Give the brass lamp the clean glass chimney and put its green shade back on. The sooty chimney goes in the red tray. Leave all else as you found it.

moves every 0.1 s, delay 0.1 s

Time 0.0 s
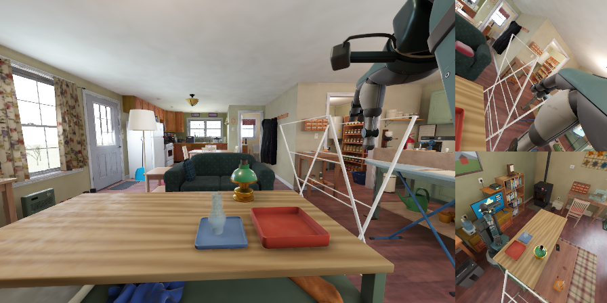C505 R563494325519588544543452577096t515488623i521606624m504606625e532547253

hold
R500499500
R500497500e500497500
R500494500e499493499
R500489500e499489498
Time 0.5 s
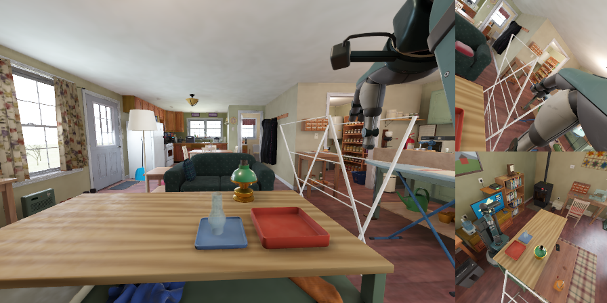C505 R563494325519588544543452577096t515488623i521606624m504606625e532547253

R500486500e500486499
R500483500e500483499
R500480500e500480499
R500477501e501478502
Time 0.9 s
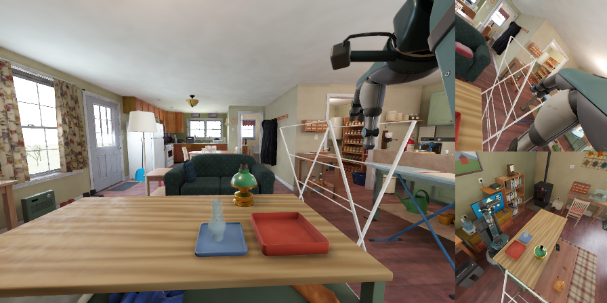C505 R563494325519588544543452577096t515488623i521606624m504606625e532548253

R500475500e504477507
R500473500e506478513
R501474500e505478510
R501478501e501478501
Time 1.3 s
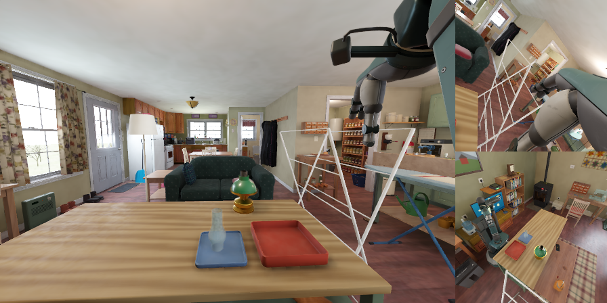C505 R563492325519588544543452577096t515488623i521606624m504606625e533547256

R500478500e500478500
R500478500e500478501
R500479500e499479498
R500479499e499479498
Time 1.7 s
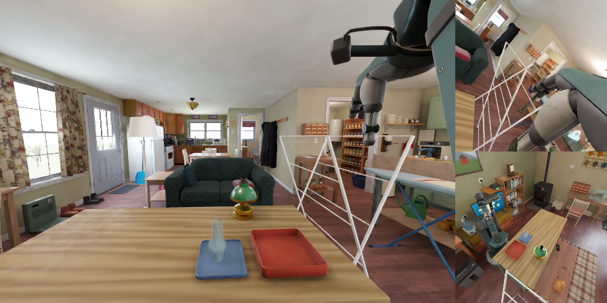C505 R564492325519588544543452577096t515488623i521606624m504606625e534547257

R500478500e501479502
R500479501e501479501
R500480500e499479498
R500480499e499479497
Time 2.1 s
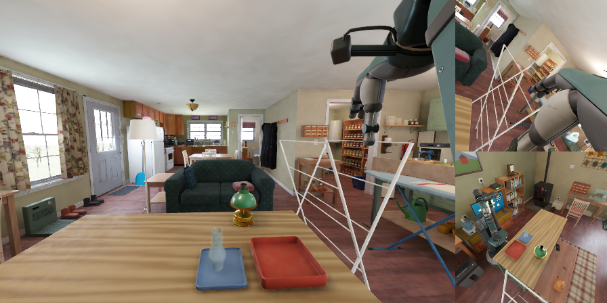C505 R563492325519588544543452577096t515488623i521606624m504606625e534547257

R500479500e499479498
R500478501e501478502
R500478500e501478502
R500479500e500479500
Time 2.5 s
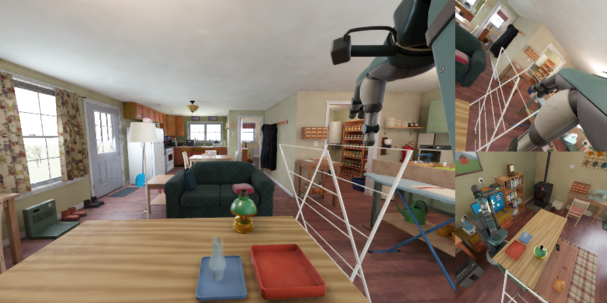C505 R563492325519588544543452577096t515488623i521606624m504606625e534547257

R500479500e499479499
R500479500e499479498
R500479500e499479498
R500479500e499479498
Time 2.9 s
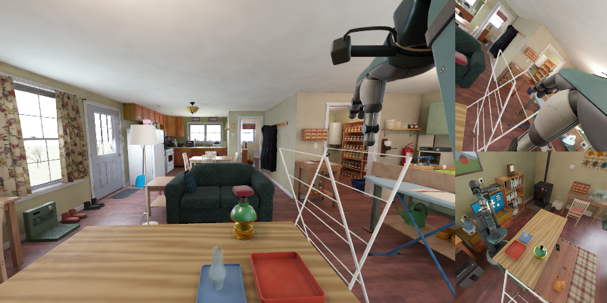C505 R563492325519588544543452577096t515488623i521606624m504606625e534547257

R500478500e501478502
R500478500e501479501
R500479500e499479498
R500478500e500478500
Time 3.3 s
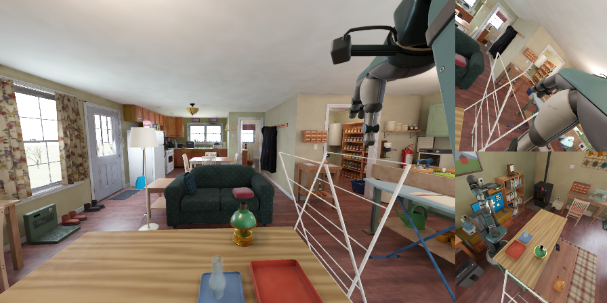C505 R563492325519588544543452577096t515488623i521606624m504606625e534547257

R500477500e501478502
R501479501e499478498
R500479500e499478497
R500478499e499478498
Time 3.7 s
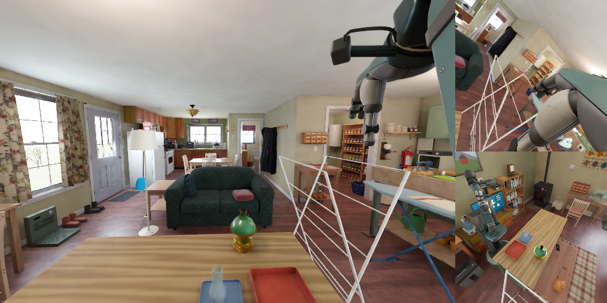C505 R563492325519588544543452577096t515488623i521606624m504606625e534547257

R500477500e501478502
R500478501e500478500
R500478500e500478499
R500478500e499478498
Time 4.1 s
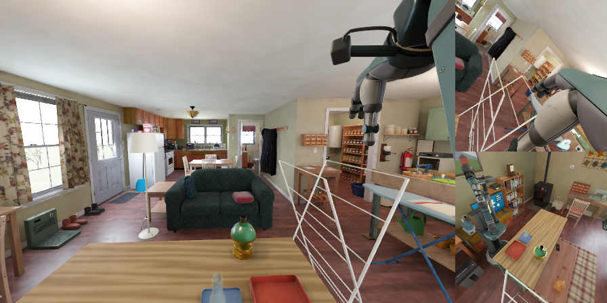C505 R563492325519588544543452577096t515488623i521606624m504606625e534547257

R500478500e500478499
R500478500e500478499
R500478500e501478501
R500479500e500479499
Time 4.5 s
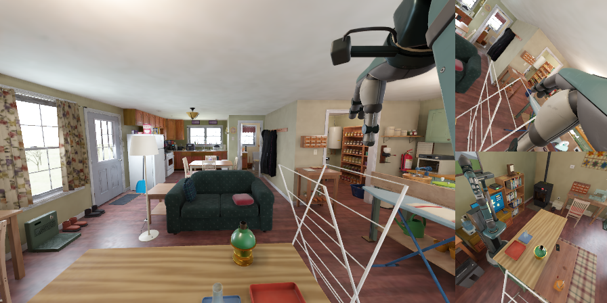C505 R563492325519588544543452577096t515488623i521606624m504606625e533547257

R500481500e498479496
R500483500e495480490
R500486500e494481487
R500489500e496487492
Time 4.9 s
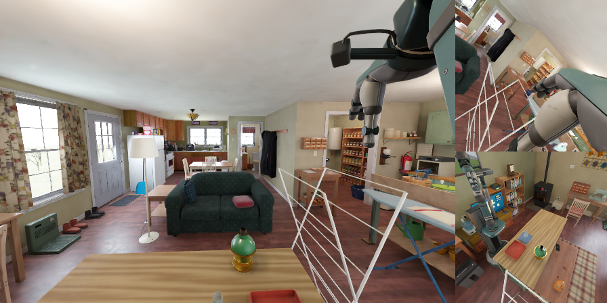C505 R563493325519588544543452577096t515488623i521606624m504606625e533547255

R500493500e499492498
Re501497501
hold
R500499500
hold
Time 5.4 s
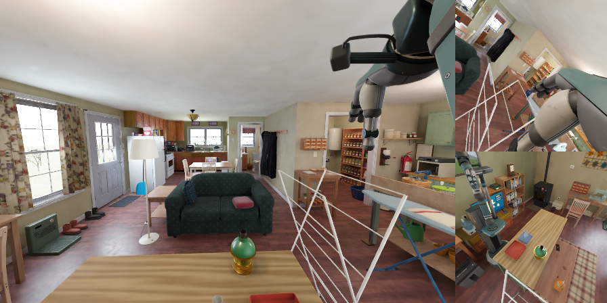C505 R563494325519588544543452577096t515488623i521606624m504606625e531547253

hold
R497503508499498500500t500503501i500497501m500496500
R494508517499495500500t500512501i500488501m500488500
R491520528498492501500m500488500
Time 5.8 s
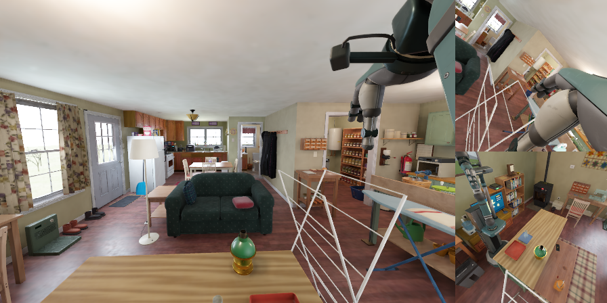C505 R563494326519588544542453577096t515488623i521605624m504606625e532547253

R488532534497491501500t500512500i500488500m500488500
R486539537496490501500t500504500i500499500m500499500
R485542539496491501500t500516501i500490501m500494500
R485542540496491501500t500507500i500496500m500498500
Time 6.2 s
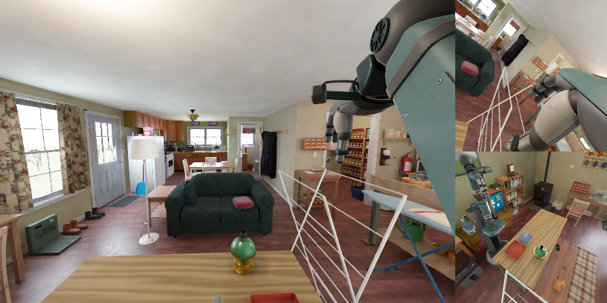C505 R559506339513590542533457584075t515502624i521591626m504592625e531547247

R485542540496492501500t501516500i500489500m500493500
R484542540496493501500t500494499i500503499m500499500
R484542540496493501500
R484542540495493501500
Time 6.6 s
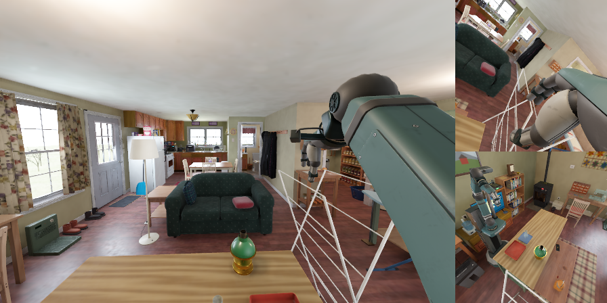C505 R553524355507593537523462590057t516514625i521584626m504588625e532547246

R485542540495494501500m500501500
R485542541495495501500
R484542540495495501500
R484542540495495500500
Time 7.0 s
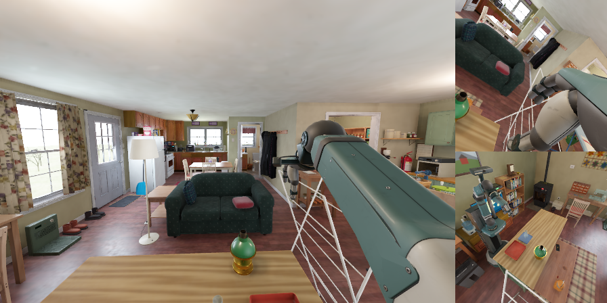C505 R547541372503595530516469594070t515505624i521589625m504589625e534547253

R484542540495495500500
R485542540495496500500
R485542540495496500500
R485542539496496500500
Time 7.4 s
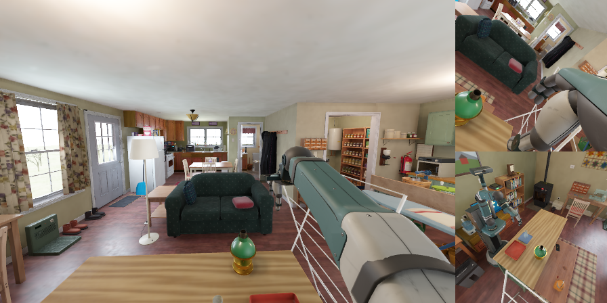C505 R541559388501597523509477597070t515504624i521589625m504589625e536546265

R484542539496496500500
R484542539495497500500
R485542540495497500500
R485542540495497500500
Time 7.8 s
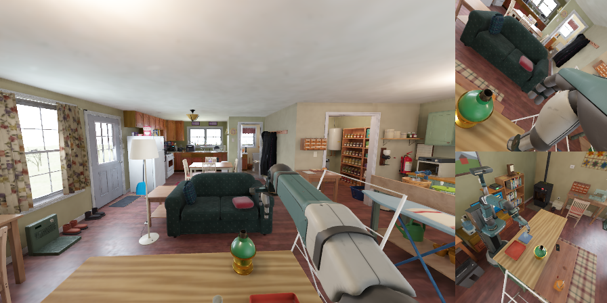C505 R535577404500599516504484599070t515504624i521589625m504589625e536549281

R485542540496497500500
R484542540496497500500
R484542539496497500500
R485542539496497500500
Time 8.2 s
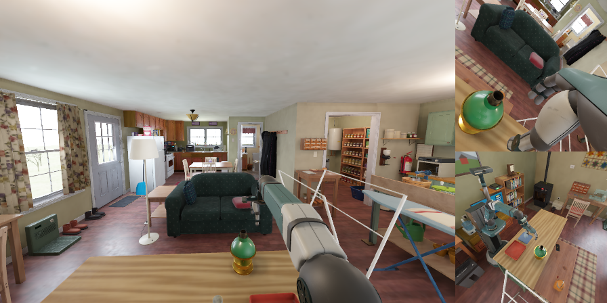C505 R529595421499600508499492600070t515504624i521589625m504589625e535556300

R486542539497498500500
R485541539497498500500
R486539536497498500500
R489531529498498499500
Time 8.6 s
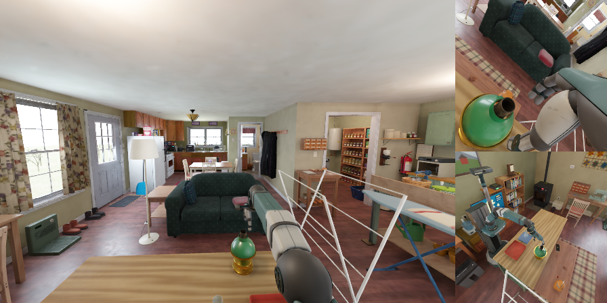C505 R523612437499600502496498600070t515504624i521589625m504589625e532570319

R492522520
R496511510500499500500
hold
hold
